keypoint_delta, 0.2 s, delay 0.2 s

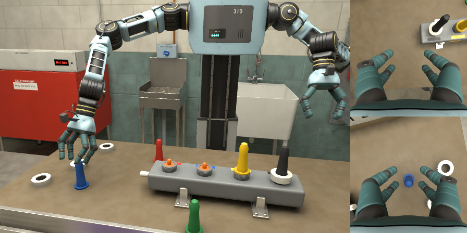R -311 381 734, -19 89 -42, -91 0 42, 45, tips 19 -30 131, 19 31 131, -19 30 131, -19 -30 131. L 447 241 752, -7 90 -42, -95 6 29, 60, tips 19 38 131, 19 -38 131, -19 -38 131, -19 38 131. Base. Camera 493, 0 32 95, 100 0 0

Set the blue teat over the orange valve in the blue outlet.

R501534501494499501502499497t500500500i500500500m500500500r500499500 L500500500504500498495500501t500500500i500500500m500499500r500501500 B500500500
